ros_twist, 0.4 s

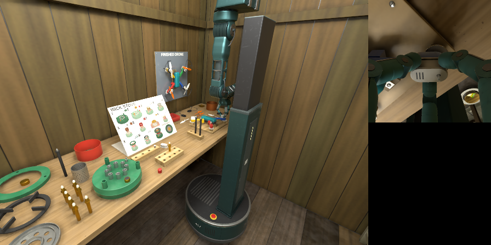R 140 -235 857, 0 0 -100, -97 -26 1, 25, tips 0 -20 152, 18 10 152, -19 11 152. Base. Camera -443 964 1352, 59 -70 -40, -76 -65 1

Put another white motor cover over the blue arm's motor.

twist: {linear: {x: 0.000, y: 0.000, z: 0.000}, angular: {x: 0.00, y: 0.00, z: 0.00}}
gripper: {position: 0.028}
thumb: {thumb_x: 0.000, thumb_y: -0.022, thumb_z: 0.007}
index: {index_x: 0.031, index_y: 0.008, index_z: 0.012}
middle: {middle_x: -0.035, middle_y: 0.017, middle_z: 0.016}
cmd_vel: {linear: {x: 0.000, y: 0.000}, angular: {z: 0.000}}
